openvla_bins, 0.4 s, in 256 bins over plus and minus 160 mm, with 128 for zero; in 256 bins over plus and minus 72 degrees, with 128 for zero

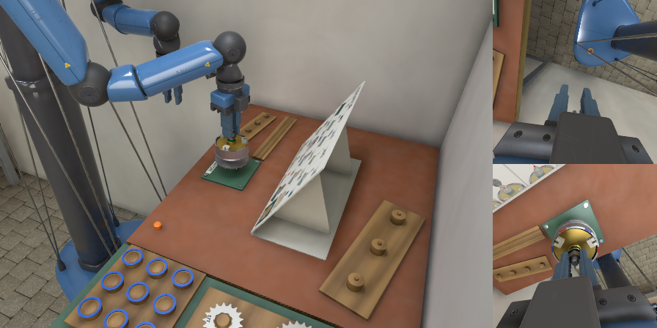R -40 -88 1029, -1 78 62, -65 46 -60, 18. L -224 -201 1203, -2 79 62, -96 -18 21, 24. Base. Camera 704, 1 -79 -62

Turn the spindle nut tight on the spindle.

128 128 128 127 192 179 0 128 128 128 128 128 128 65 128 128 128
